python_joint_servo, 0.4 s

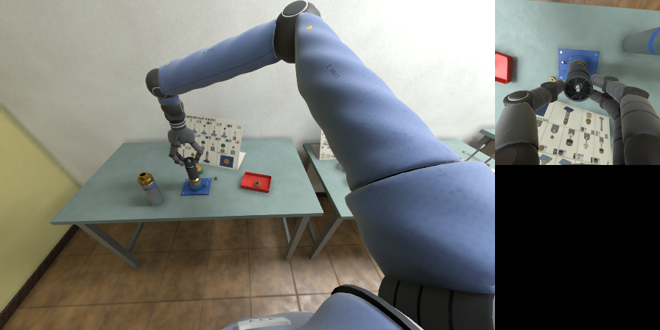R joints 112 9 -116 88 -69 22 92, 807 75 197, 0 0 -100, 24 97 0, 43, tips 0 -34 176, 15 32 178, -15 32 178. Torso joints 642. Base. Head -16 41. Camera 139 -26 706, 72 -21 -66, -28 -96 0
arm.servo_j([1.953, 0.150, -2.018, 1.536, -1.200, 0.385, 1.614])
arm.gripper.move(0.043)
arm.move_thumb(0.000, -0.034, 0.176)
arm.move_index(0.015, 0.032, 0.178)
arm.move_middle(-0.015, 0.032, 0.178)
torso.move(0.642)
base.move(0.000, 0.000, 0.000)
head.move(-0.281, 0.716)

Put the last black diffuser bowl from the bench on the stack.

arm.servo_j([1.942, 0.151, -2.020, 1.536, -1.195, 0.374, 1.616])
arm.gripper.move(0.029)
arm.move_thumb(0.000, -0.022, 0.173)
arm.move_index(0.015, 0.023, 0.176)
arm.move_middle(-0.015, 0.023, 0.176)
head.move(-0.278, 0.717)
